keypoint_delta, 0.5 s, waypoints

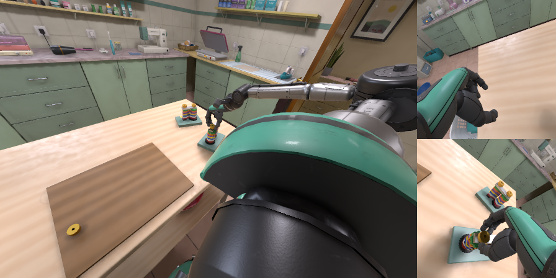R 66 370 555, 0 100 -1, -63 1 77, 22, tips 13 28 124, 24 66 126, 6 65 124, -9 41 58, -22 41 53. L -575 294 -112, 12 97 22, 87 0 -49, 31, tips 15 -15 124, 15 -79 125, 6 -44 74, -10 -40 66, -21 -39 60. Base. Head -61 36. Camera 1295, 8 63 77, 99 -12 0

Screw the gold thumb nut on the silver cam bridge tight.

R500500500521500525478499476t501497500i500503500m500504500r500500502l500500502 L500500500503500498496500502m500500500r500500500l500500500 B500500500 E501500
